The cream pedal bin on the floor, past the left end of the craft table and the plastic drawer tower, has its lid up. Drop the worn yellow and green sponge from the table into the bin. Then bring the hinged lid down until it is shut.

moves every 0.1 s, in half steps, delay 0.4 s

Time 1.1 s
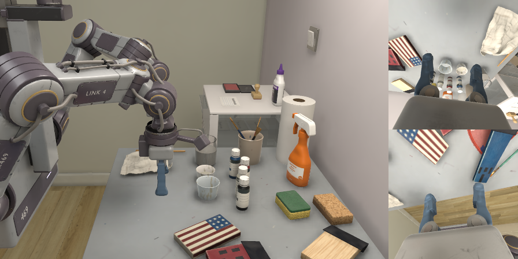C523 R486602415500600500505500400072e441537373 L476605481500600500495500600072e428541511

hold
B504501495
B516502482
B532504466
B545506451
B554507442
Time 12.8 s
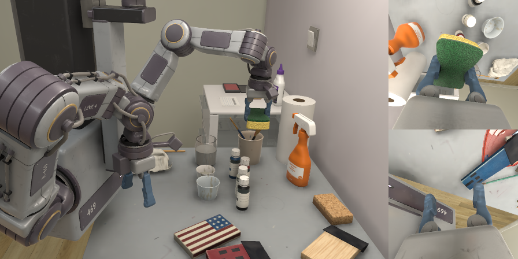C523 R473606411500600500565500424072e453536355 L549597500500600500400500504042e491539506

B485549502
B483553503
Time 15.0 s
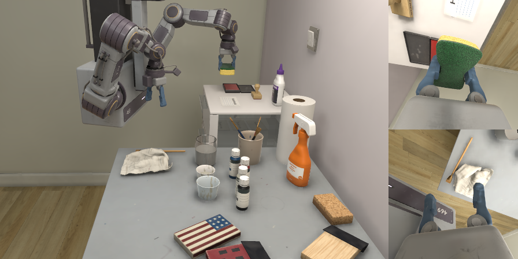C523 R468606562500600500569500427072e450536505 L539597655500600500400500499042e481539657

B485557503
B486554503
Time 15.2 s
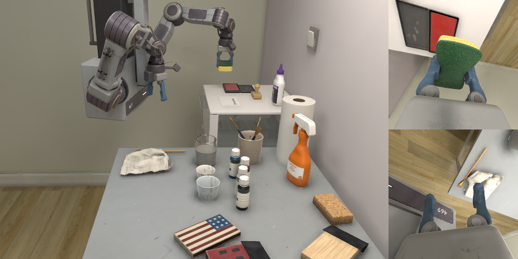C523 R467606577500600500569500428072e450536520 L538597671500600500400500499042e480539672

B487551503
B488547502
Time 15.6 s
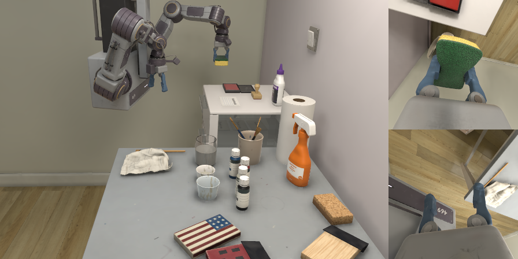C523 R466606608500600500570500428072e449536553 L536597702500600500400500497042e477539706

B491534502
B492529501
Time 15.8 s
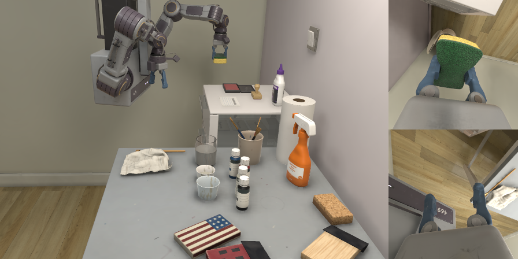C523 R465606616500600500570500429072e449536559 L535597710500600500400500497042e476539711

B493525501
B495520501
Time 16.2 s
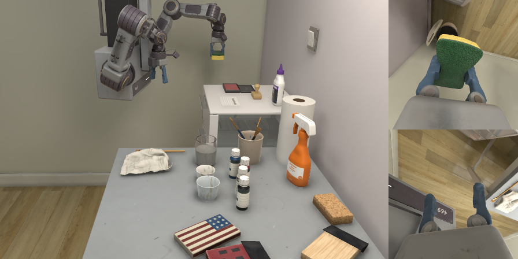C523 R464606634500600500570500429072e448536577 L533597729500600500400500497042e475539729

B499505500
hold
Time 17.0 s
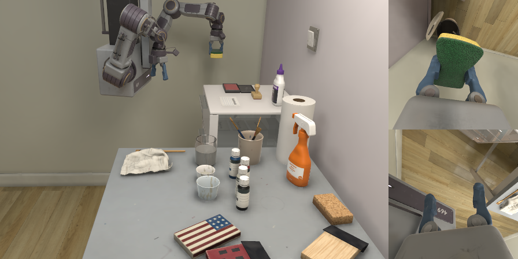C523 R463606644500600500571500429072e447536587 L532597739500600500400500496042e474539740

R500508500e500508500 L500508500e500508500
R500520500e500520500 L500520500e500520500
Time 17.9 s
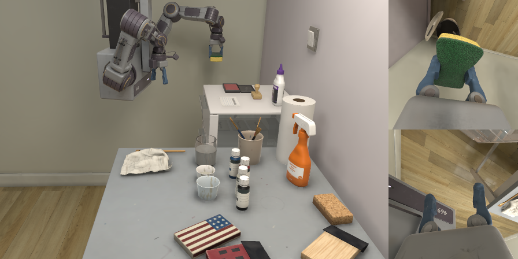C523 R463614644500600500571500429072e448543587 L532605739500600500400500496042e474546740

R500558500e500558500 L500556500e500558500
R500558500e500558500 L500556500e500558500
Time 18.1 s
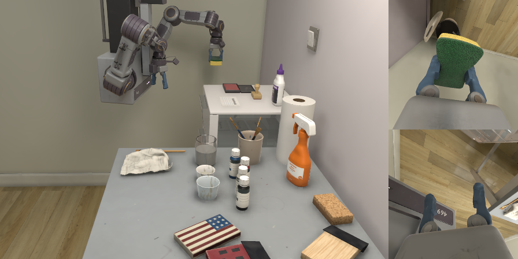C523 R463618644500600500571500429072e448545587 L532609739500600500400500496042e474548741

R500560500e500558500 L500558500e499558502
R500558500e500558500 L500558500e500558500
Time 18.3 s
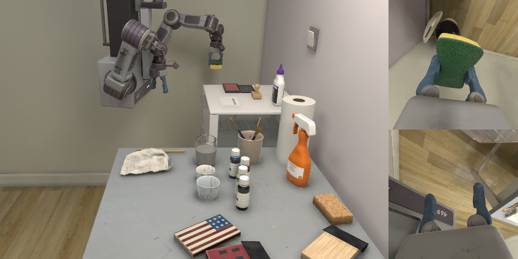C523 R463622644500600500571500429072e448549587 L532613739500600500400500496042e474553741

R500556500e500558500 L500558500e500558500
R500556500e500558500 L500558500e500558500
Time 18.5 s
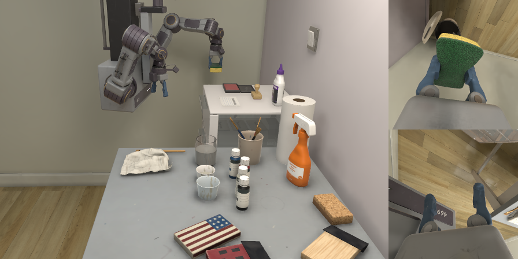C523 R463627644500600500571500429072e448554587 L532618739500600500400500496042e474558741

R500556500e500558500 L500558500e500558500
R500554500e498558499 L500554500e499556497
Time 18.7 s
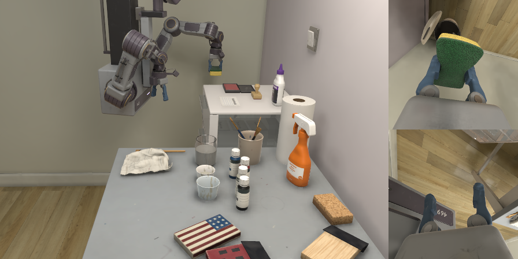C523 R463632644500600500571500429072e448559587 L532622739500600500400500496042e474562741

R500546500e494556499 L500546500e497554492
R500532500e492544498 L500532500e498540490
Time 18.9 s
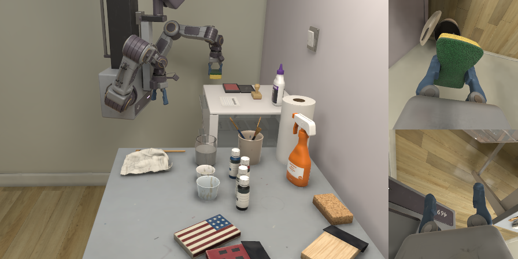C523 R463636645500600500571500429072e448563587 L532627739500600500400500496042e474567741

R500518500
hold
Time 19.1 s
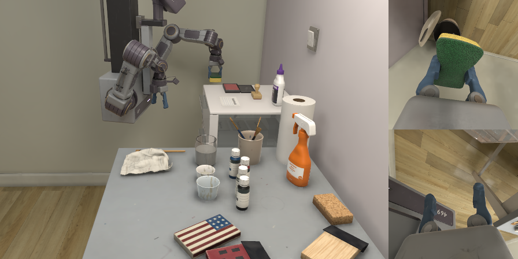C523 R463642644500600500571500429072e448570587 L532633739500600500400500496042e474574741

L500502500
hold
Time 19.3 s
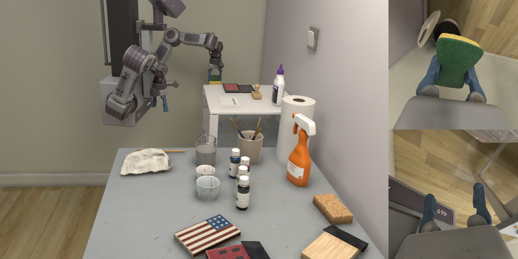C523 R463645644500600500571500429072e448574587 L532636739500600500400500496042e474577740

hold
L501524507501502498500
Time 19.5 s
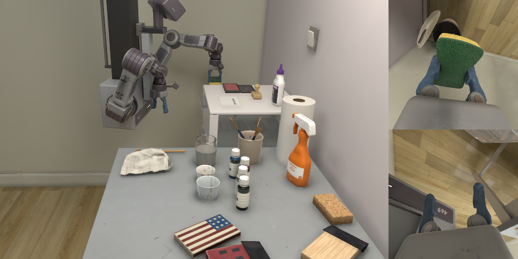C523 R463646644500600500571500429072e447575587 L532637739500600500400500496042e474579739

L502548514502504496500
L503582524501508494500
L504608531502510492500
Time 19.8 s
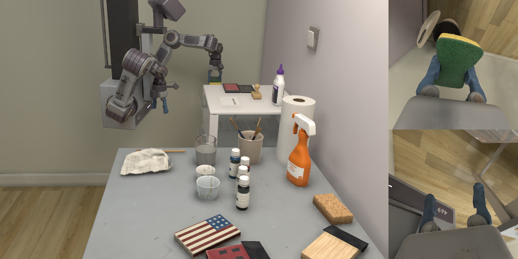C523 R463646645500600500571500429072e447575587 L532637739500600500400500496042e474579740

L504628536501512489500
L503638538502512488500
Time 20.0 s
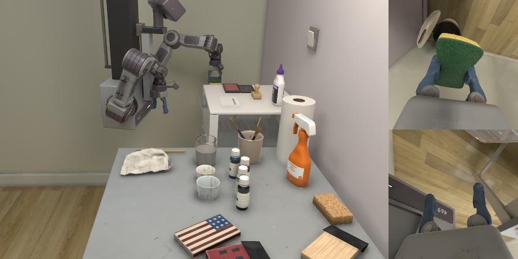C523 R463646644500600500571500429072e447575587 L532638740500600500400500497042e474579740

L505642539502512488500
L504642540502512488500
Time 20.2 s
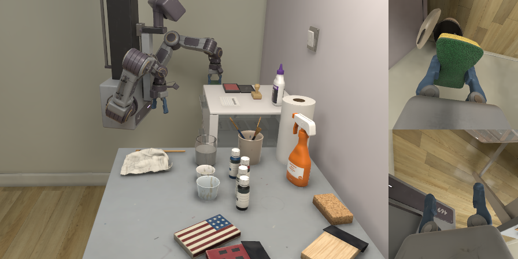C523 R463646644500600500571500429072e447575587 L533647742502600501400502500042e474582747

L504644540502514488500
L504644540503514486500
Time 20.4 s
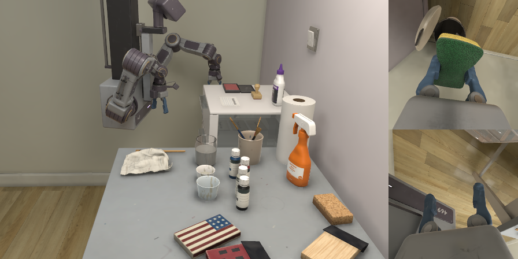C523 R463646645500600500571500429072e447575587 L533655745504600501400504502042e474584750

L503644542503514486500
L503644542503512486500
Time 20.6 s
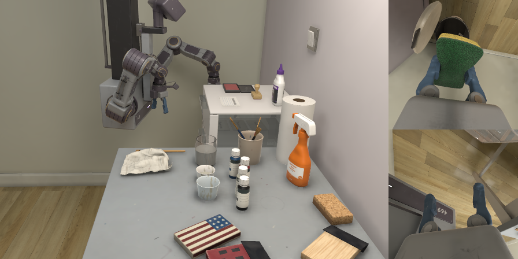C523 R463646645500600500571500429072e447575587 L533666748507600502400507506042e475589756

L503644542504512488500
L502644544504512488500
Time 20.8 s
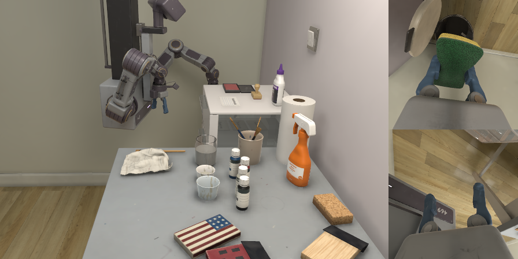C523 R463646645500600500571500429072e447575587 L534680752511599502401511510042e477597761

L503644542504514488500
L505644539503514486500
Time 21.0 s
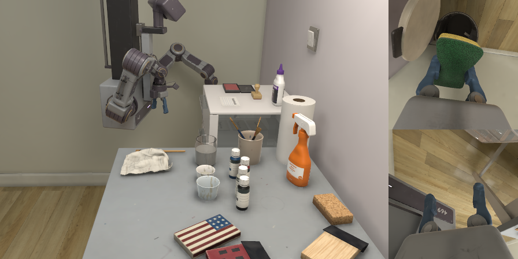C523 R463646645500600500571500429072e447575587 L534689754514599502402514513042e478600763

L505646534503514486500
L505646530503514486500
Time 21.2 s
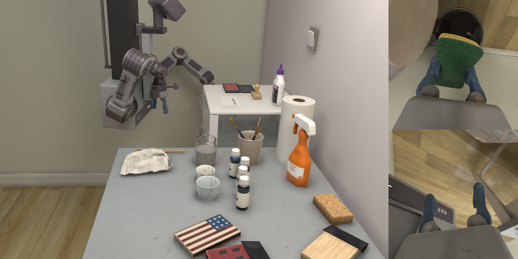C523 R463646645500600500571500429072e447575587 L535700757517599502403516516042e480606765

L507648526505514487500
L508646520505514487500
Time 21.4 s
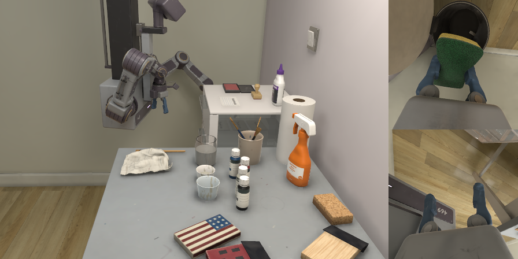C523 R463646644500600500571500429072e447575587 L535711760520598502404519520042e483612766

L509644514504514488500
L508638506502514488500
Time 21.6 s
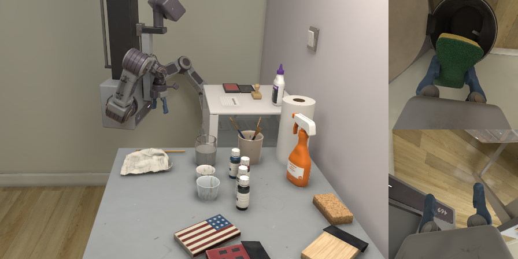C523 R463646645500600500571500429072e447575587 L536726763524597502406523524042e488623765

L506616501501512489500
L504590497500510491530
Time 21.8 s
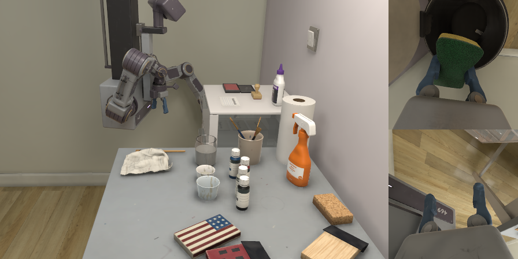C523 R463646645500600500571500429072e447575587 L536734765526596503407525527042e489627764

L502556496
hold
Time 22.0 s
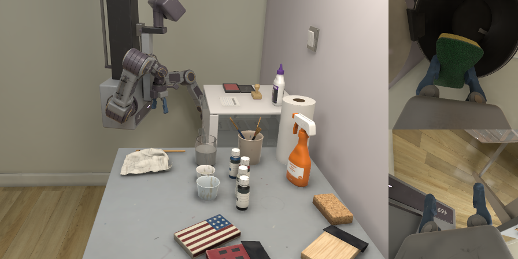C523 R463646645500600500571500429072e447575587 L538748766530595503409528531042e493642759

hold
hold
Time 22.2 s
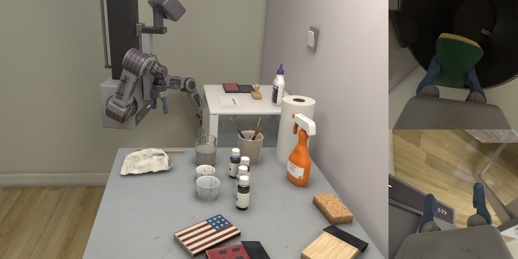C523 R463646644500600500571500429072e447575587 L538755766532595502410529533042e493646757

hold
hold
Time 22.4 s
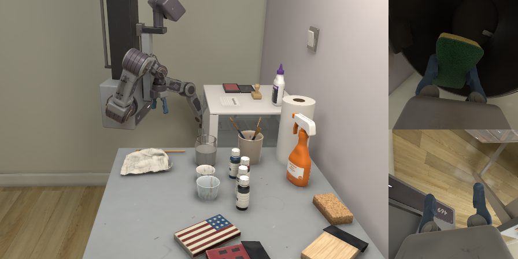C523 R463646644500600500571500429072e447575587 L538760766533594501411531535057e493654755

hold
L503480499
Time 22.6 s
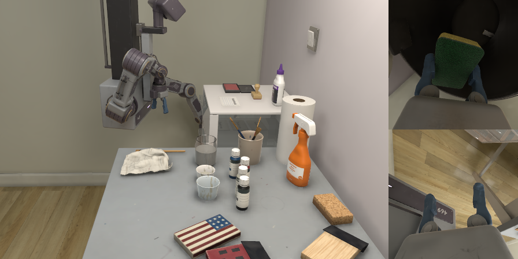C523 R463646645500600500571500429072e447575587 L538760766534594501412531535072e493654755

L505456498
L510422498502500501500
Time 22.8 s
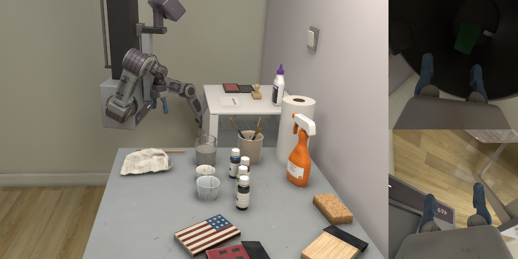C523 R463646644500600500571500429072e447575587 L538760766534594501412531535072e493654755

L513396497
L513378496
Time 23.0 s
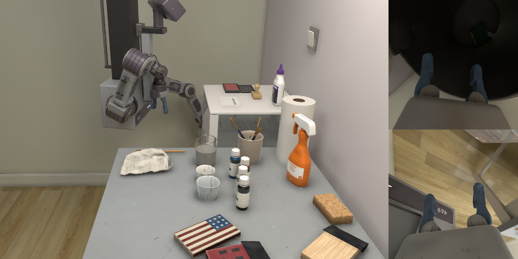C523 R463646644500600500571500429072e447575587 L538760766534594501412531535072e493654755

L513368493
L513364493e466396539
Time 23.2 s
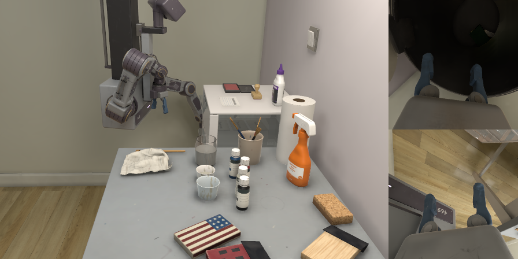C523 R463646644500600500571500429072e447575587 L539756766534594501412531535072e493651756

L514362491500500504500
L514362491
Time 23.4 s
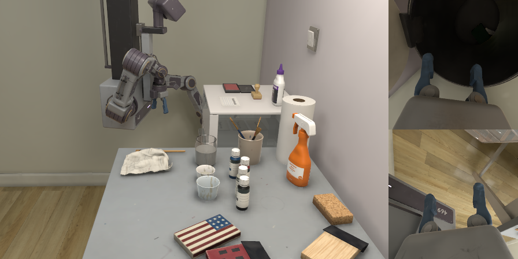C523 R463646644500600500571500429072e447575587 L540748766534594502412531535072e494644758

L515360492
L514360494
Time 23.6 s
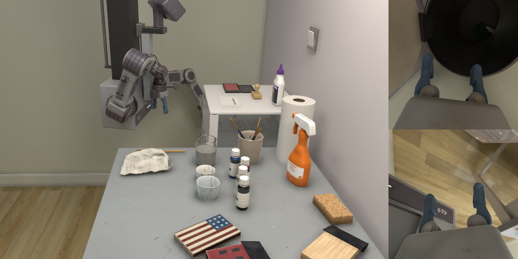C523 R463646644500600500571500429072e447575587 L541735765534594502412531535072e491630763

L516362495
L522362493501500503500
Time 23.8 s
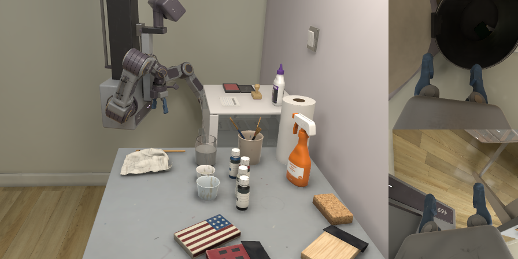C523 R463646645500600500571500429072e447576587 L542726765533594502412530535072e489627764

L531366489501500503495
L553380480
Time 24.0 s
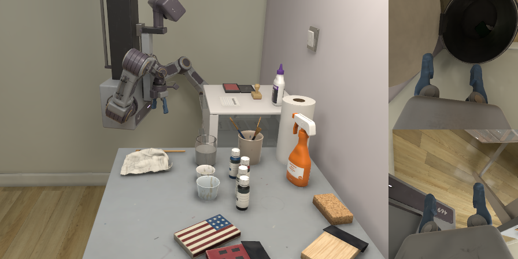C523 R463646644500600500571500429072e447576587 L543715764533595502411530535072e486619766

L576398471501498503488
L596428462501498503500
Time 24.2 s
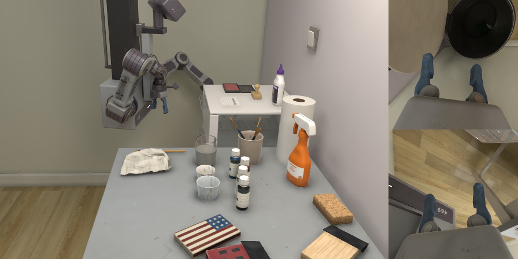C523 R463646645500600500571500429072e447576587 L545702763532595502411530536072e482610766

L603454457501500503494
L594478458501500503500
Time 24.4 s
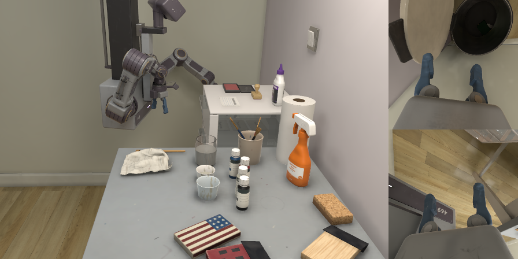C523 R463646645500600500571500429072e447576587 L548692762532595502411529536070e481605764

L574492466
L545500478
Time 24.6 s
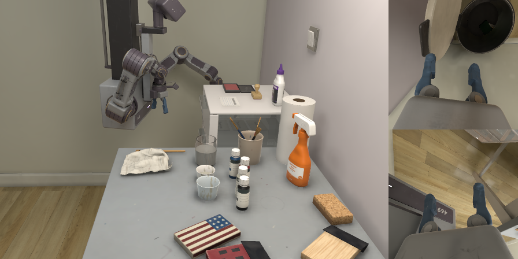C523 R463646645500600500571500429072e447576587 L555685760531595503411528535060e485603759

L523502490
L509500496
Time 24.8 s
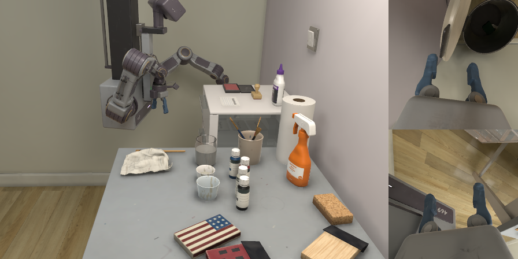C523 R463646644500600500571500429072e447576587 L561683757530595503411527535057e488603755

hold
hold
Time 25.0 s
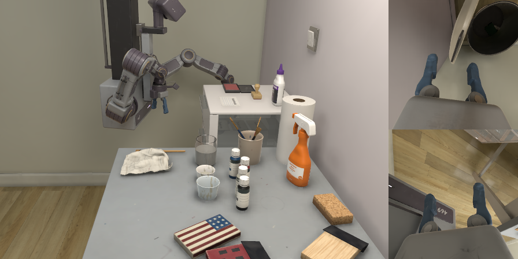C523 R463646644500600500571500429072e447576587 L567682755530595503410527535057e493605750

hold
hold
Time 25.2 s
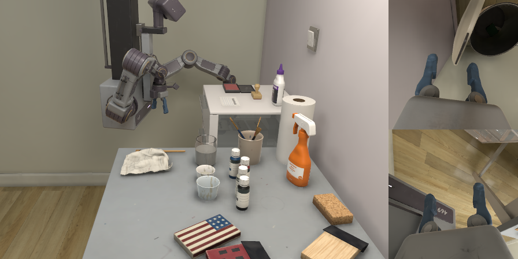C523 R463646644500600500571500429072e447576587 L568682754530595503410527535057e495606747

L500524500500500500495
L498546499499498497487
L498568499
L496574498499498497484
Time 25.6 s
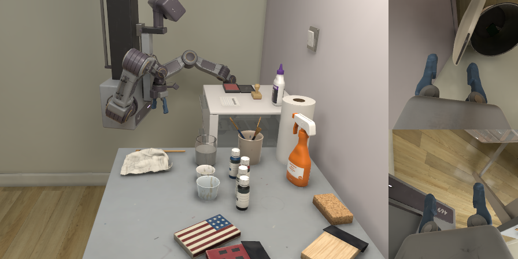C523 R463646644500600500571500429072e447576587 L569682754530595503410527535057e496607747

L493568501498498495500
L484556505496500491500
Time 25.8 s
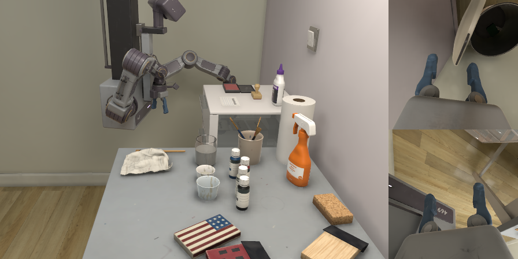C523 R463646645500600500571500429072e447576587 L569684754530595503410527535055e496607747

L469536513493500483500
L454520519491500478500
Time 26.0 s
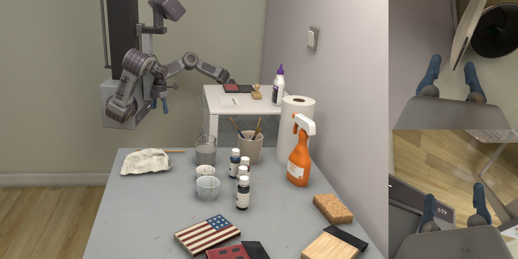C523 R463646644500600500571500429072e447576587 L568689754531595503410528535041e497609748

L440510525493498474500
L427508528493498474500
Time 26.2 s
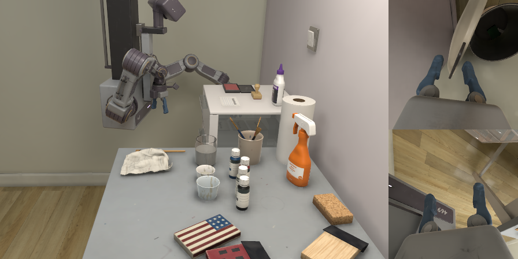C523 R463646644500600500571500429072e447576587 L568696754532595503411530534036e497613750

L418512532495498475500
L410518535497498476500
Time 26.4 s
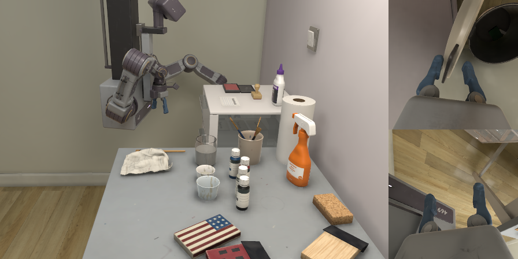C523 R464646644500600500571500429072e447576587 L566698755536593501412533534036e496613752

L406528535498496474500
L403538531498496474500e396532566
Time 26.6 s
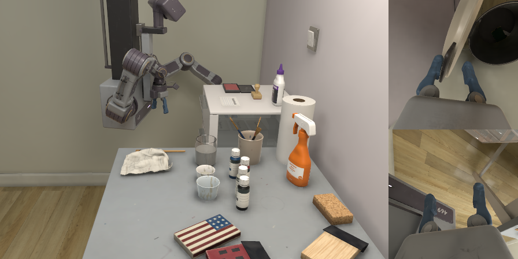C523 R463646645500600500571500429072e447576587 L561698757543590500415540533037e491612758

L403550526496496473500e430506536
L403556526496496473500e467490512
